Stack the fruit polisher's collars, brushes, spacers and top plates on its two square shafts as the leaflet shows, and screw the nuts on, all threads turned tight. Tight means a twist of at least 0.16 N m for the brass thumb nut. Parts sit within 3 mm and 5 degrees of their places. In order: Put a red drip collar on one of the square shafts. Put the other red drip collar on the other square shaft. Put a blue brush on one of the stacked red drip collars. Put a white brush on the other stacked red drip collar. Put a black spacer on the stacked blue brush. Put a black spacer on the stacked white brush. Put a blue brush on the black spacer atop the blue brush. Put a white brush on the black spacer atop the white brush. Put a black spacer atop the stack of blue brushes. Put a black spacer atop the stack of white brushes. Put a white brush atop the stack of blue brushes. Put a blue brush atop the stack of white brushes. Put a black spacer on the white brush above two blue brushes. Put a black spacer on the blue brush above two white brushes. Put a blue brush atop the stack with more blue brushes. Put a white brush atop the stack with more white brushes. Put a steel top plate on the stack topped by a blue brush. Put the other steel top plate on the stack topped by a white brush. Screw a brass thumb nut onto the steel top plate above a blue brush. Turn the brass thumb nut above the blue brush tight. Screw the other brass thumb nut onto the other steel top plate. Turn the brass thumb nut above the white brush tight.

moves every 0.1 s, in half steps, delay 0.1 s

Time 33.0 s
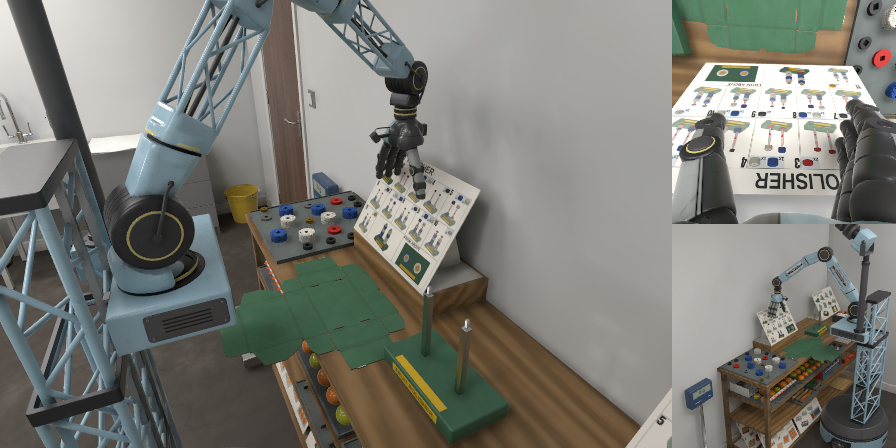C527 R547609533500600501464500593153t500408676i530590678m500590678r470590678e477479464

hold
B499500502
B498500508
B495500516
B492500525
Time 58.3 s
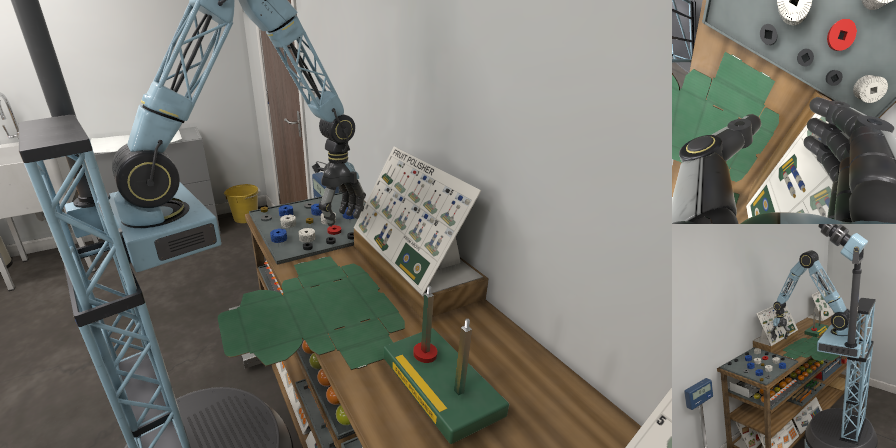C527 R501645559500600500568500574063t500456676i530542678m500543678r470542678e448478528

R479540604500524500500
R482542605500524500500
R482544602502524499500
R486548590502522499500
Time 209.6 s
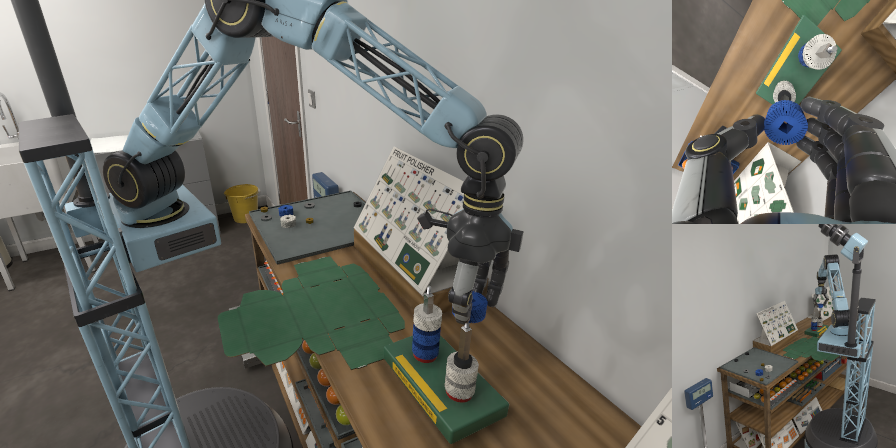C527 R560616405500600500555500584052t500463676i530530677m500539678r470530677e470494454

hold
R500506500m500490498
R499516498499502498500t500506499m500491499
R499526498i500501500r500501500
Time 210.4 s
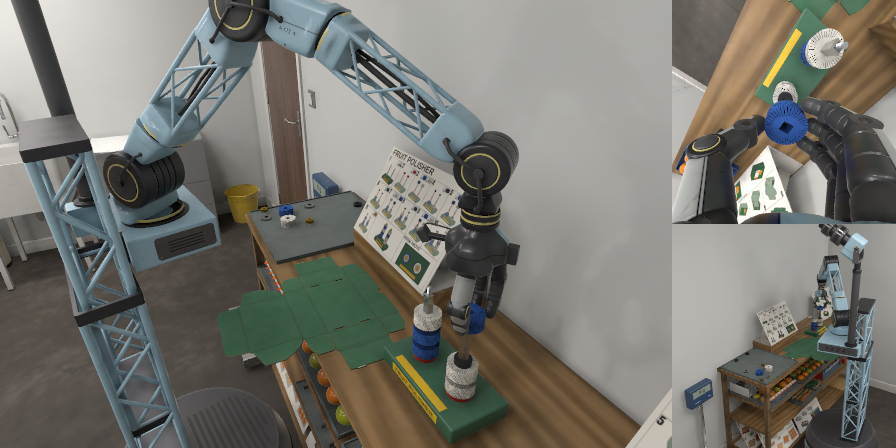C527 R560623405500600499555500583052t500464676i530530677m500539679r470530677e471496453

R498522501
R500532500t500506499
R500550500
R500564500i500499500
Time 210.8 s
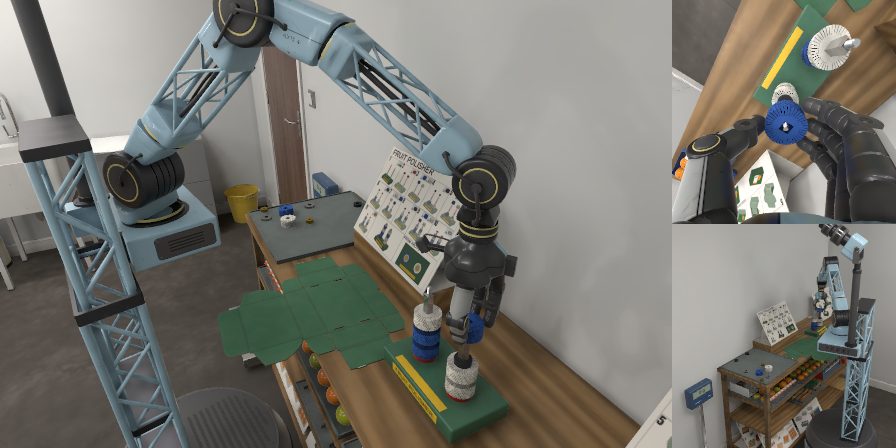C527 R560629405500600499555500583052t500464676i530530677m500539679r470530677e473498452

R500566500
R500552500
R498534501
R500516500
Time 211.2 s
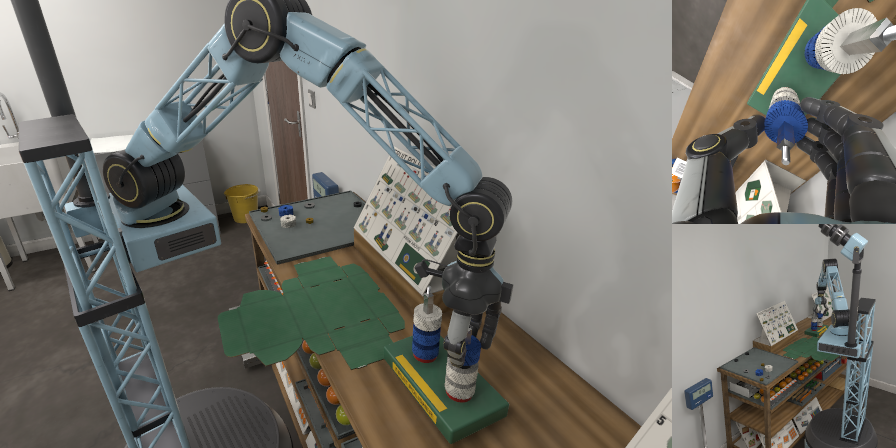C527 R560642405500600499555500583052t500464676i530530677m500539679r470530677e478505450

hold
Rt500505499i500501500m500491498
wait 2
R500500500500502500500t500503499m500495499
R500498500t500501500i500499500m500500501
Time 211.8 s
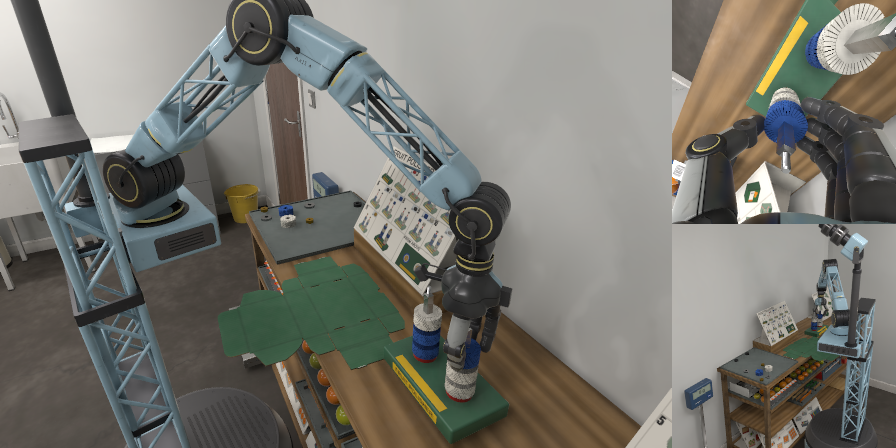C527 R560643405501600499556500583053t500463676i530530677m500539678r470530677e478505450

Rt500499500i500500499m500501500r500501500
R498496501i500501500
R498484501t500499500i500502500m500501500r500502500
R500466500t500499500m500501500r500502500
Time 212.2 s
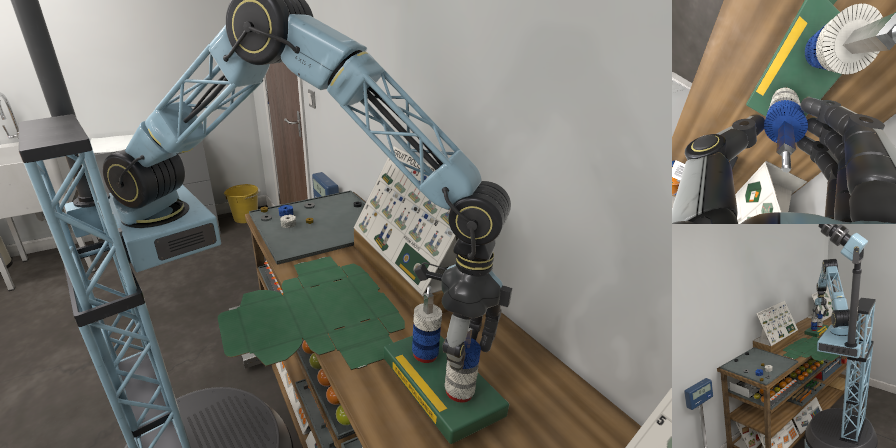C527 R560642405501600500556500583055t500462676i530530677m500541679r470531677e478505450

R499436503500498500500t500495500i500506500m500505500r500506500
R496412512501494502500t500492500i500511501m500507500r500511501
R483412540501490502500i500511501m500505500
R472428571501484502500m500501500
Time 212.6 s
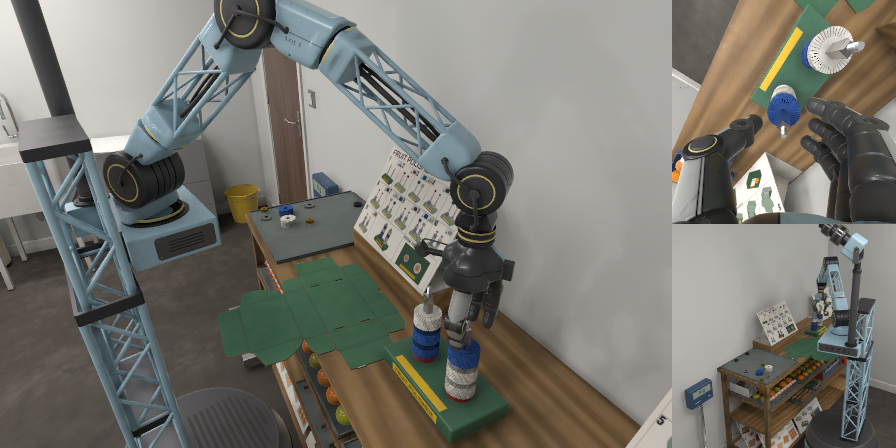C527 R559628407500600500554500584065t500457676i530538678m500546679r470539678e473499452

R464448592501482502500t500498500m500498499r500503500
R463460602500482500500
R463472605500482500500m500498499
R464478607501480502500m500499500
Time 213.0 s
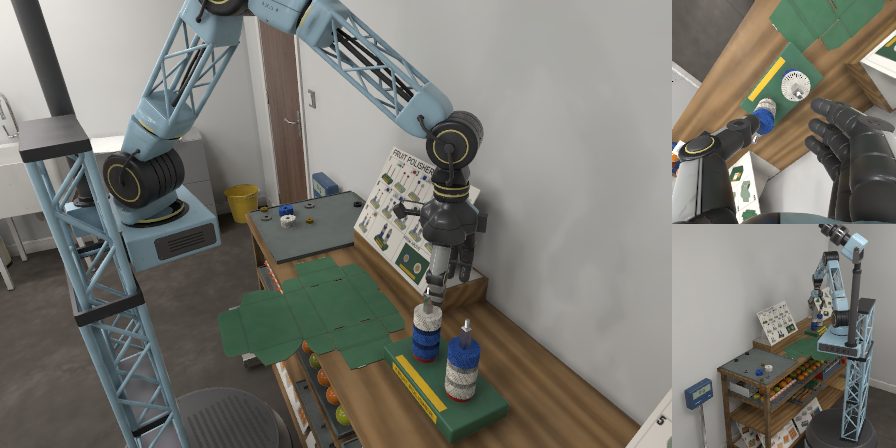C527 R552617426501600500542500591067t500455676i530543678m500544678r470543678e463486461

R465484608501480502500
R466488610501482502500
R466492610501482502500
R468494609501482502500
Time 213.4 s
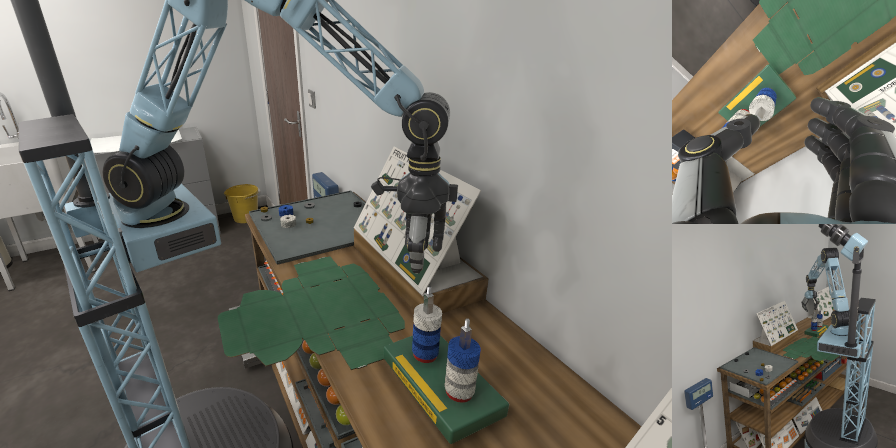C527 R544614449501600500529500596066t500455676i530543678m500544678r470543678e454477471

R471496609501482502500
R472496611501482502500
R472500611501482502500
R472502611501482502500
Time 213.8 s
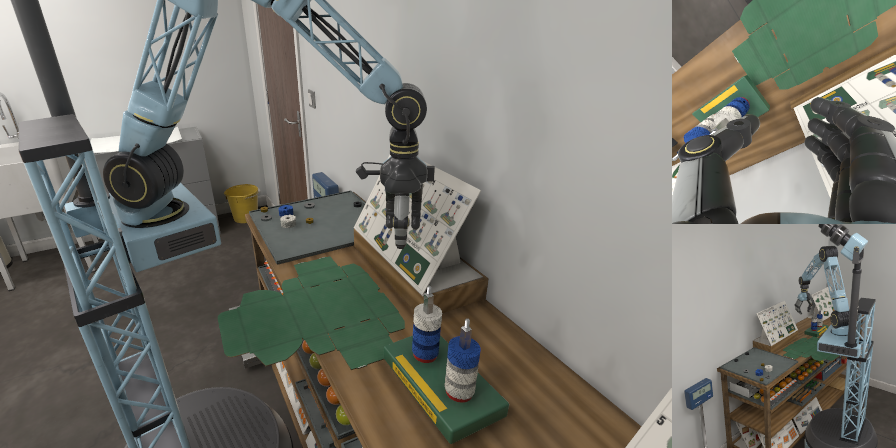C527 R537613476500600500514500599066t500455676i530543678m500544678r470543678e447471482

R473504610500482500500
R476504611500480500500
R476506611501480502500
R476508611503482501500
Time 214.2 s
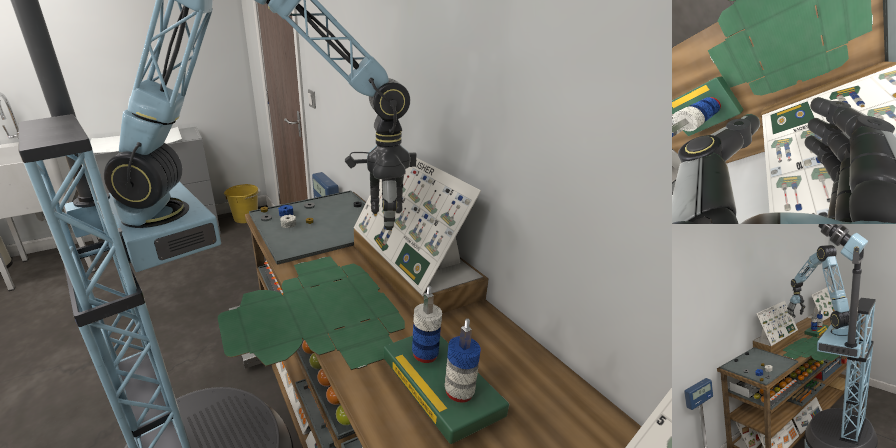C527 R531614499500600499500501600066t500455676i530543678m500544678r470543678e445470490

R479510611502482499500
R477510612500482500500
R477512612501482502500
R482514612501482502500
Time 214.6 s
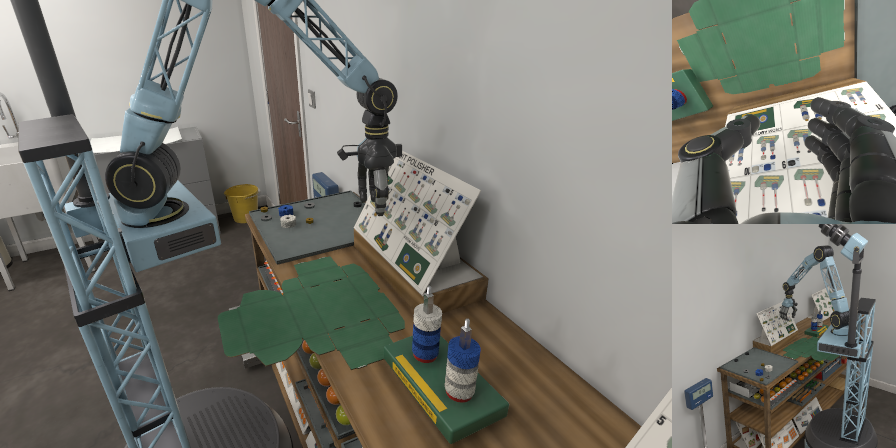C527 R527616520500600499489501599066t500455676i530543678m500544678r470543678e444470495

R483516611502480499500
R483518611502482499500
R483518611500482500500
R486518611500482500500
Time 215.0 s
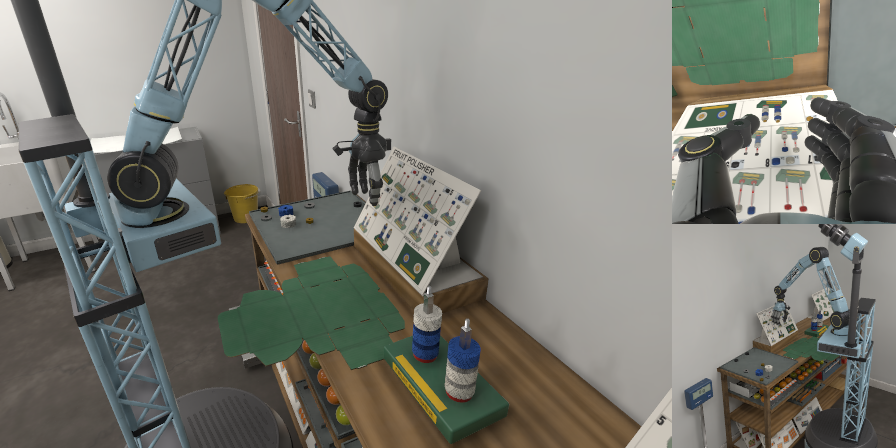C527 R523620544500600500475500597066t500455676i530543678m500544678r470543678e447472504

R487520613502482499500e519522552
R486522611503482501500e520524554
R488524610503480501500e525528553
R489526609500480500500e526530552
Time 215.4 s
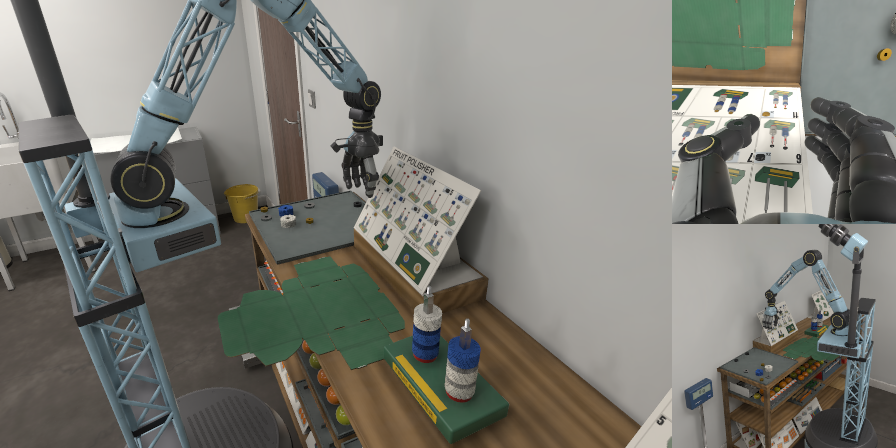C527 R520625571500600500460500592066t500455676i530543678m500544678r470543678e453478518

R491528611500482500500e526534555
R491528611502482499500
R492530610502482499500
R493532607502482499500
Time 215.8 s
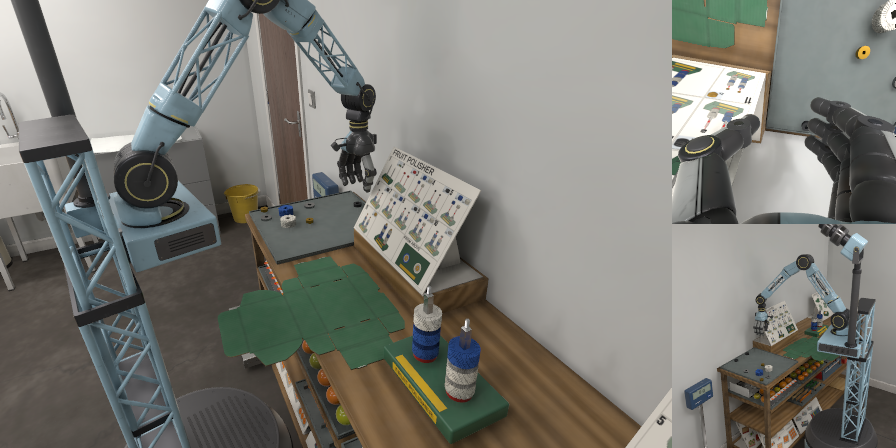C527 R518631594500600499448500586066t500455676i530543678m500544678r470543678e459486530

R496536608502482499500
R496538608502480499500
R497540606502480499500
R499542605502482499500
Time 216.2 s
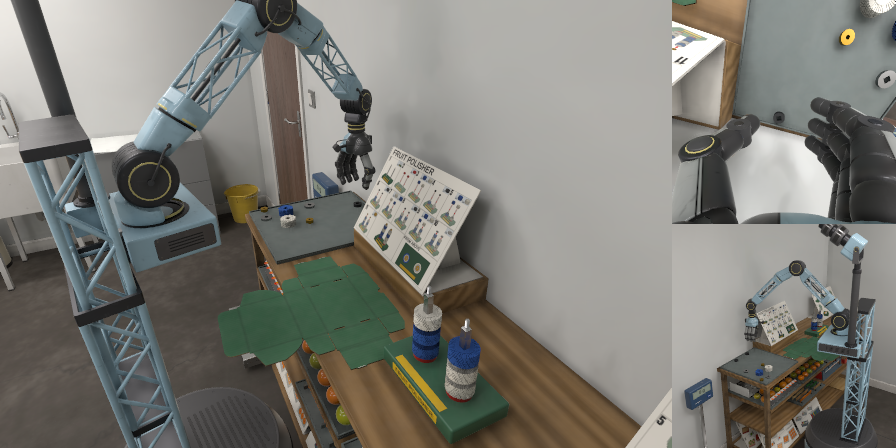C527 R517638614499600499438500579066t500455676i530543678m500544678r470543678e463495540

R501546604502482499500
R501550602502482499500
R504556598502482499500
R505562592502482499500
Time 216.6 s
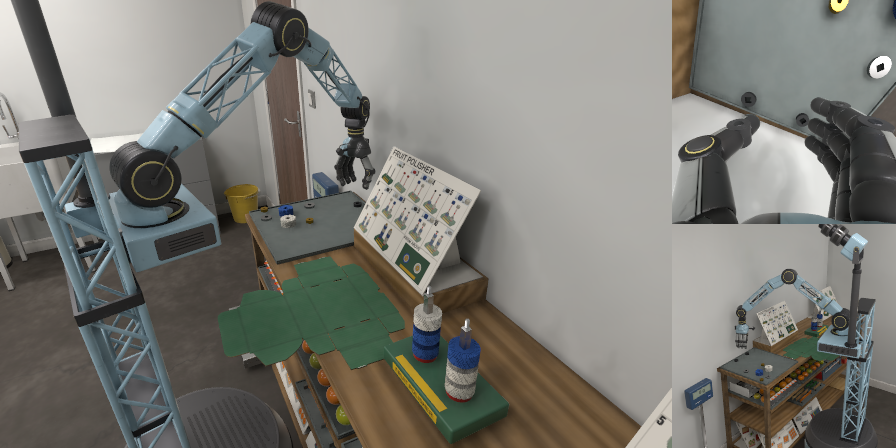C527 R517648636499600499428500570066t500455676i530543678m500544678r470543678e468509554

R504568576502484499500
R505566559502486499500
R503552534502490499500
R503536515
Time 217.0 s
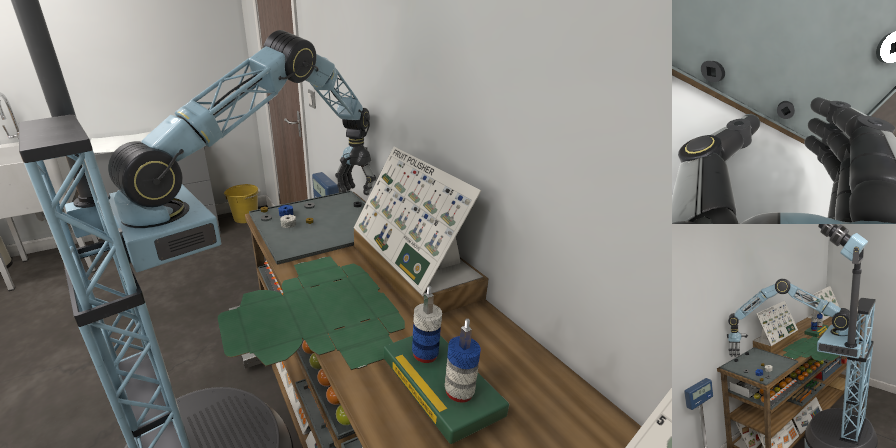C527 R518663652499600499420500561066t500455676i530543678m500544678r470543678e472530568

R501516502
R501504497
hold
hold
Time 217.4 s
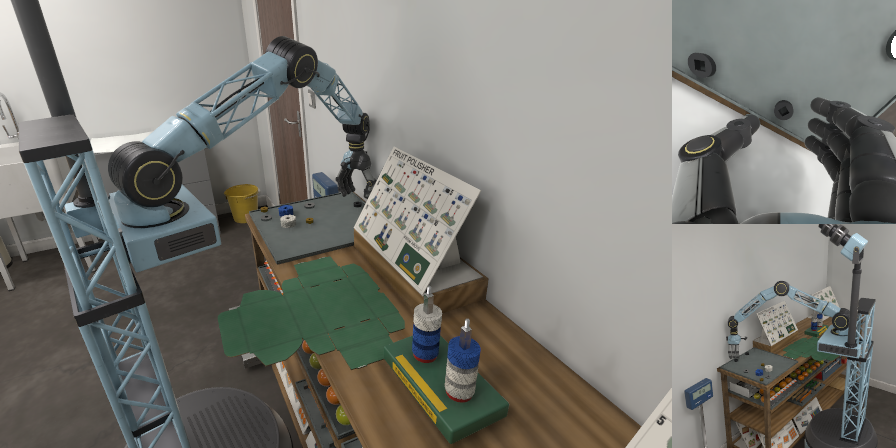C527 R518665652499600500420500560066t500455676i530543678m500544678r470543678e472531568

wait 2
R500510500502504499500t500504500i500497500m500496500r500496500
R500520500502506499500t500507500i500493500m500493500r500493500
R500528500500506500500t500505500i500495500m500490500r500495500
R501528502500506500500t500505500i500495500m500495500r500495500
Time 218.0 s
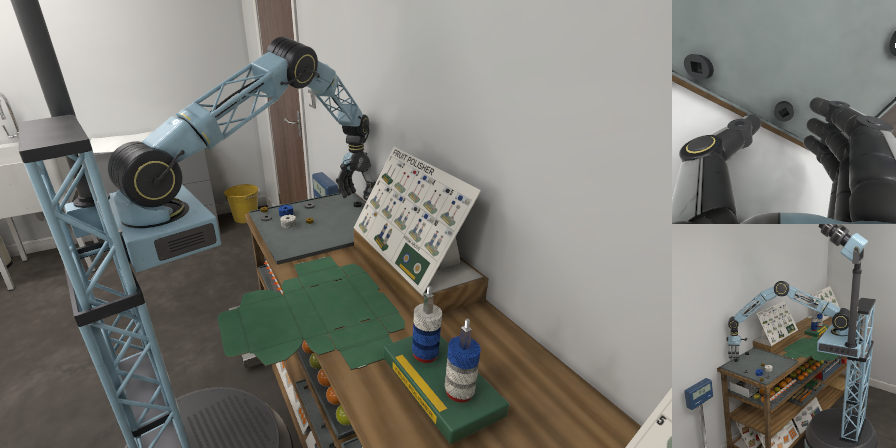C527 R518667652500600500422500562061t500457676i530541678m500541678r470540678e472532569

R500530500t500505500i500495500m500495500r500495500
R500528500t500503500i500499500m500499500r500499500
R498524501t500506498i500497499m500497499r500497499
R498518501t500502500i500498500m500499500r500498500
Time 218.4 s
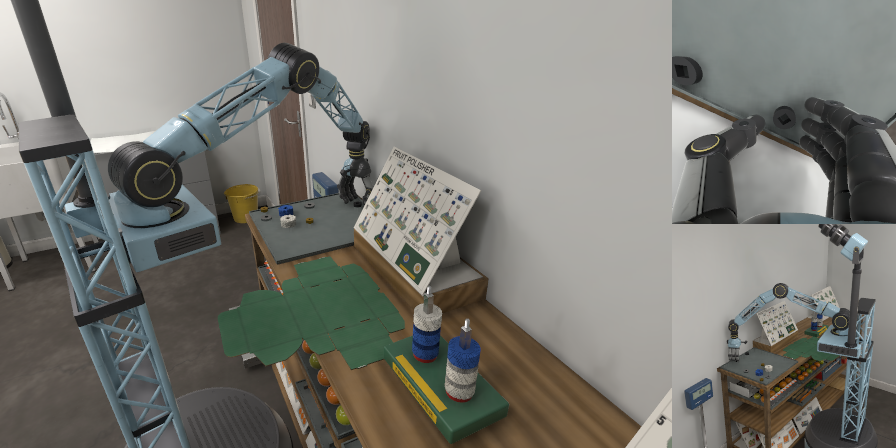C527 R518674653500600500423500564049t500463676i530535678m500534678r470535678e473537571

Rt500503500i500498500m500498500r500498500
R501502497t500506499i500497500m500497500r500497500
Rt500509498i500495499m500495499r500495499
Rt500507498i500496499m500497499
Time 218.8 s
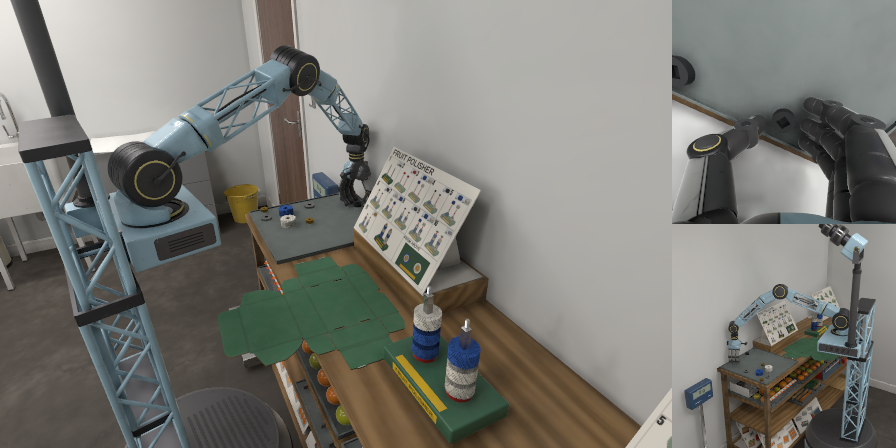C527 R518675653500600501423499564042t500467675i530533678m500532678r470533678e473537571

Rt500499501i500500501m500500501r500500501
Rt500500502i500498501m500498501r500498501
R500502500t500501502i500494501m500494501r500495501
Rt500503500i500495500m500495500r500496500
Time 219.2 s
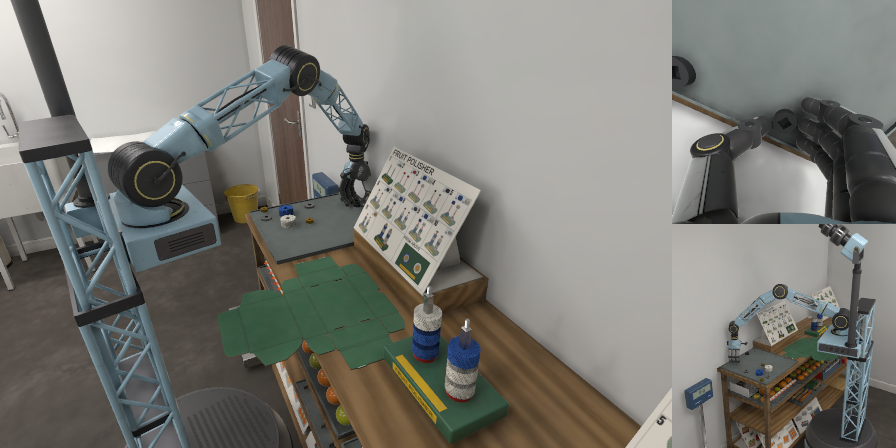C527 R518675653500600501423499564036t500470676i530530678m500529678r470530678e473537571

Rt500505500i500495500m500495500r500495500
Rt500505500i500495500m500495500r500495500
Rt500499500m500499500r500495500
Rt500502499i500500499m500498499r500500499
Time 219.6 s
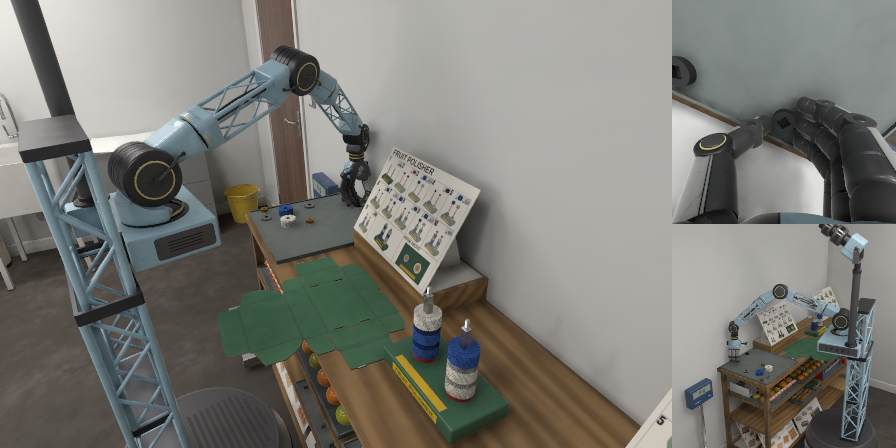C527 R518675652500600500423500564031t500472676i530524678m500526678r470525678e473537571

Rt500506498i500500499m500497499r500500499
Rt500510497i500498499m500495499r500499499
Rr500498499
R500500500m500494499r500497500
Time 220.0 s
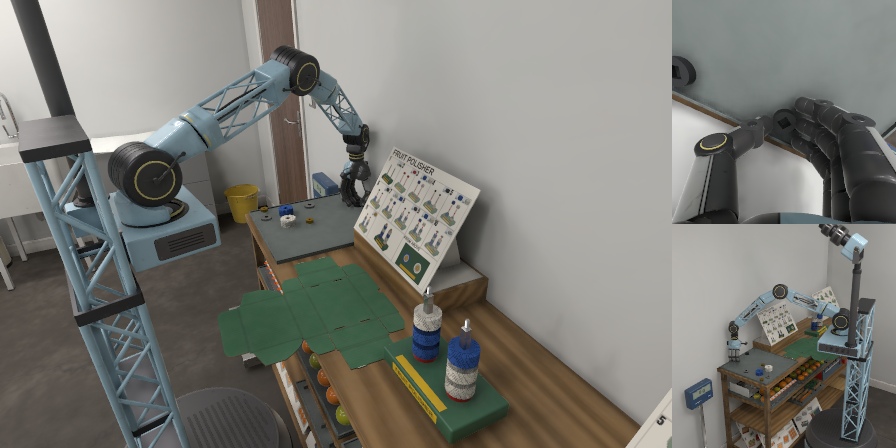C527 R518675653500600500423500564029t500474675i530522677m500526678r470522677e473537571

R500494500t500508498i500498500
R499482498m500492498
R497466492499504498500i500498500m500490497r500498500
R494448468500508500500
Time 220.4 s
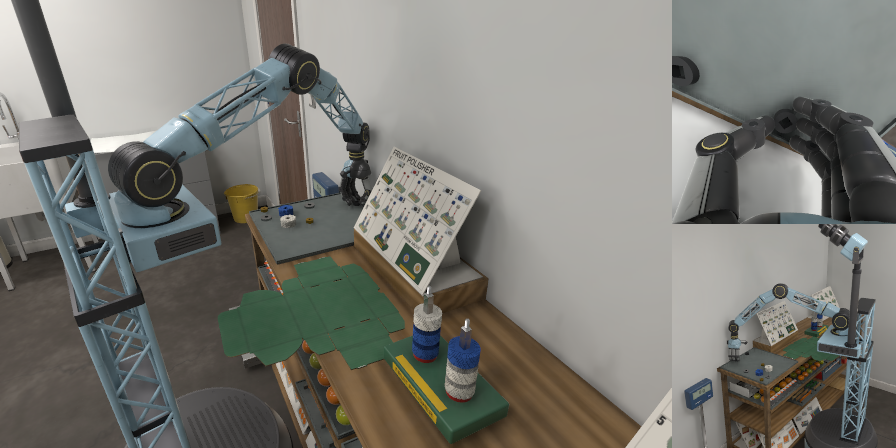C527 R518673652500600500424500564029t500476675i530519677m500527679r470520677e473536570

R491436442500512500500
R490436418498514501500
R489444405498514501500
R490454399498514501500
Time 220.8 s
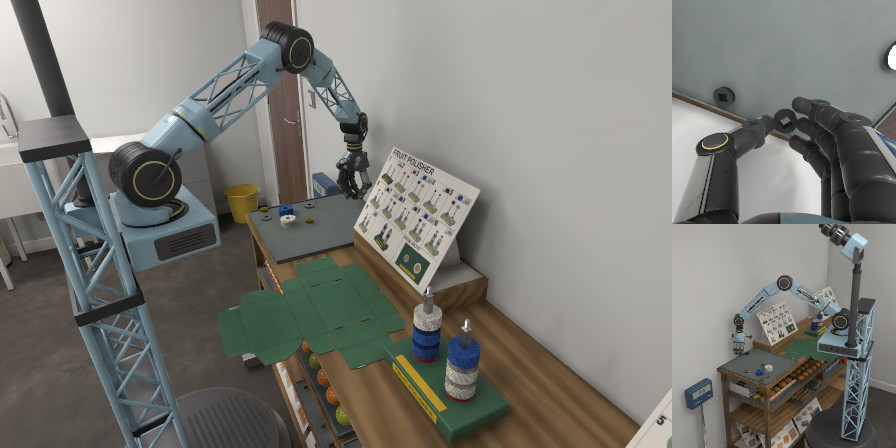C527 R515659637501600500430500572029t500475675i530518677m500527679r470519677e470516560

R494456395498514501500
R493458393499514503500
R494462395499516503500
R496466393498516501500
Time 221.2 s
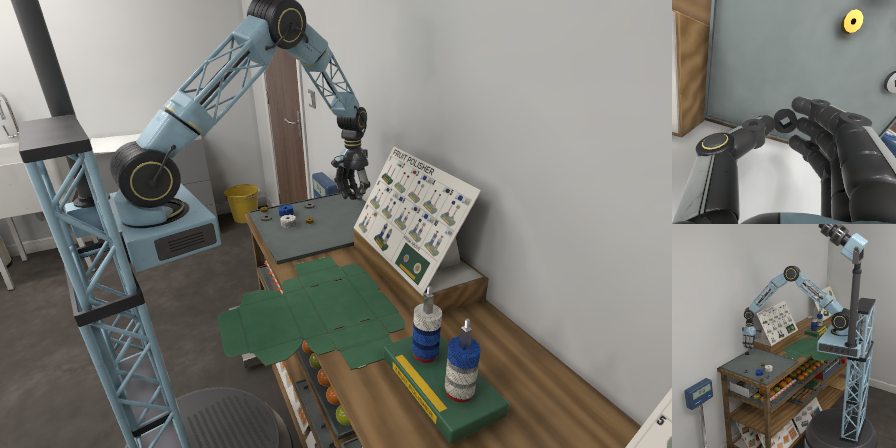C527 R514651614500600501438500579029t500475675i530518677m500527679r470519677e467501546

R497466392498514501500t500507498i500499500m500488497
R497466392498514501500
R500468393498514501500
R502470392498514501500
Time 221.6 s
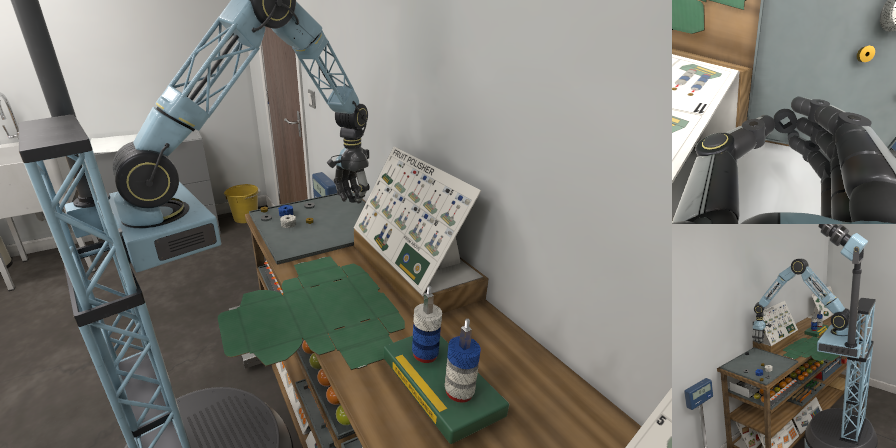C527 R514645594501600500446500584028t500475675i530518677m500527679r470519677e463492535

R503472391498516501500
R506472391498516501500
R504472392499514503500
R506472391499514503500
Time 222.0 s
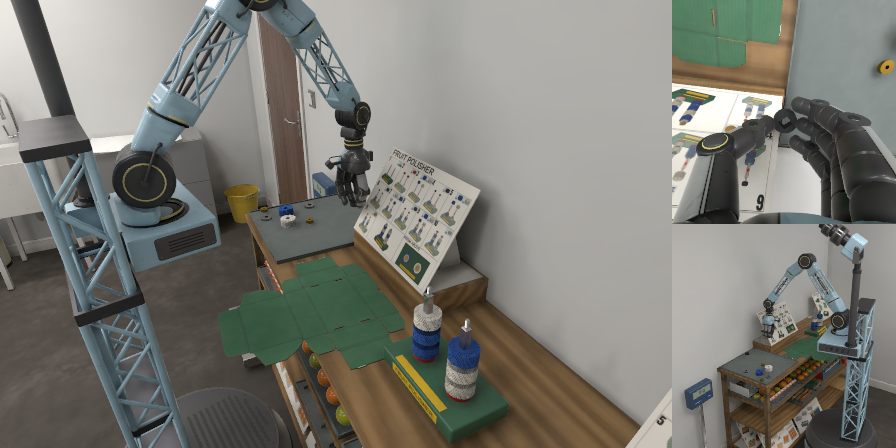C527 R515638569500600500457500590028t500475675i530517677m500527679r470519677e457481519

R508474390498514501500
R509474392498514501500
R512476393500514500500
R513476391500516500500
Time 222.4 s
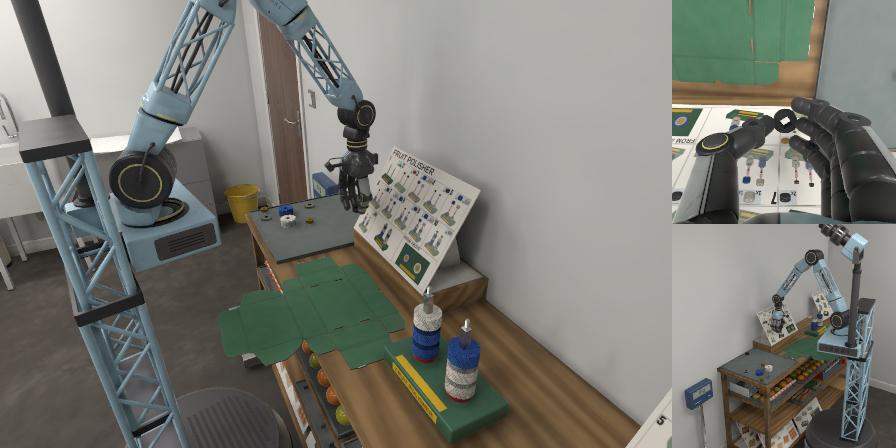C527 R516633548500600500465500594028t500475675i530517677m500527679r470519677e453476509

R514476393498516501500
R515476395498514501500
R517478394498514501500
R518478391498514501500
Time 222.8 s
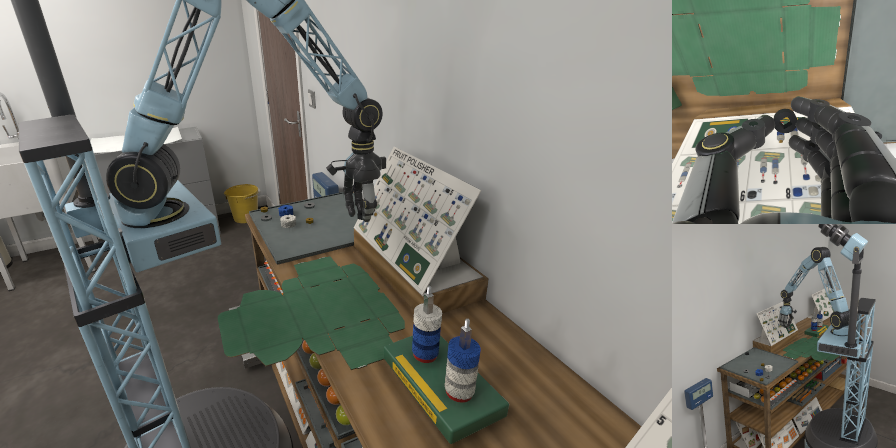C527 R520628525500600500476500597028t500475675i530517677m500527679r470519677e449472498

R521478392500514500500
R522478393500514500500
R522480393498516501500
R524482394497516499500
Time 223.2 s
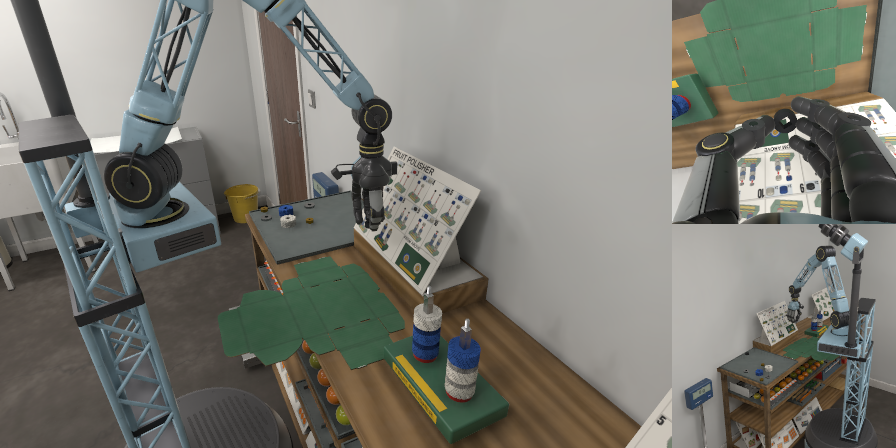C527 R524623502500600501486499599028t500475675i530517677m500527679r470519677e446470489

R526482393499514498500
R527482394500514500500
R529482393498514501500
R532484394498514501500
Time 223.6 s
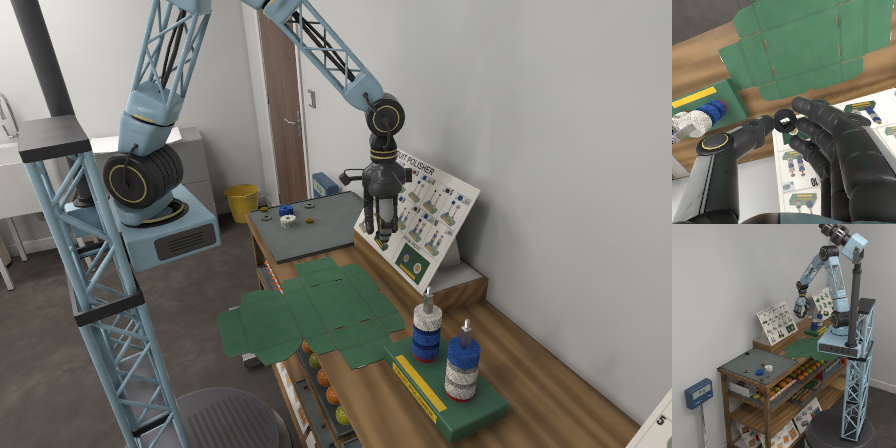C527 R530619480500600501497499600028t500475675i530517677m500527679r470519677e445471481

R533486396500516500500
R534488395499516498500
R537488395499514498500
R539490399498514501500
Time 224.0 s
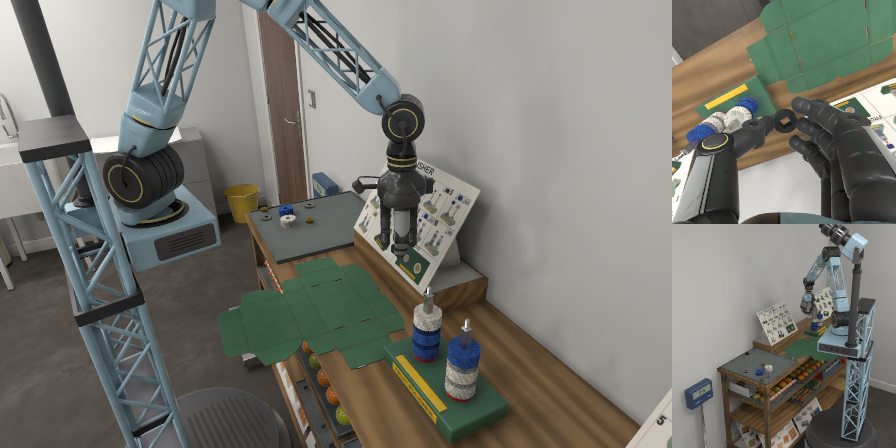C527 R537616457500600500508500600028t500475675i530517677m500527679r470519677e448473474

R540494400498514501500
R540500407499512498500
R536504422499510498500
R525510446499508498500t500507499m500487496r500499500
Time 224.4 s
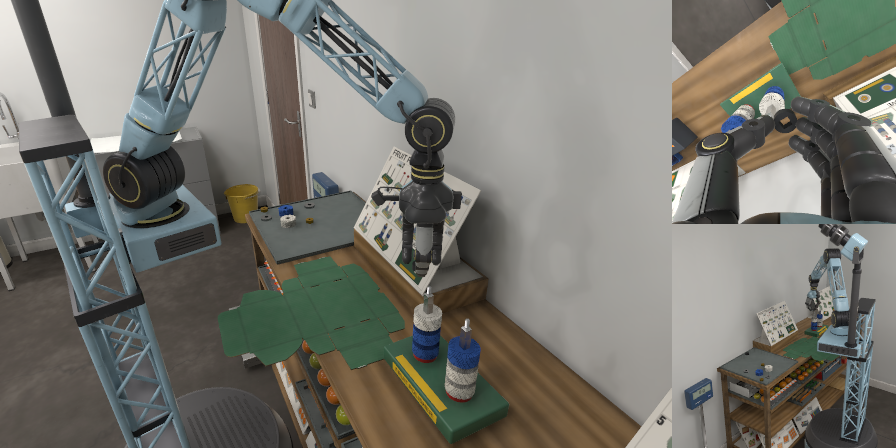C527 R546616435500600500518500598028t500475675i530517677m500527679r470519677e456480463

R515514471e520514494
R507510488
hold
hold
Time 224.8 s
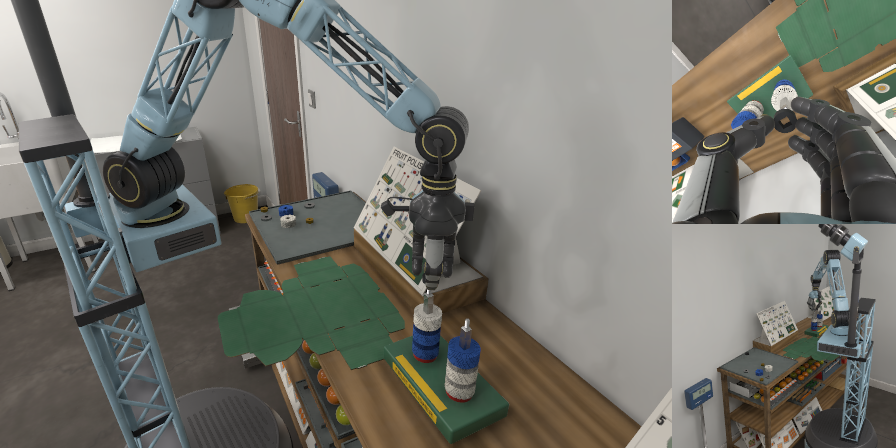C527 R549618431500600500520500598028t500475676i530517677m500526679r470518677e459482462

hold
R499510503500498500500t500507498
R498522504503496501500m500488497
R498530501t500506498
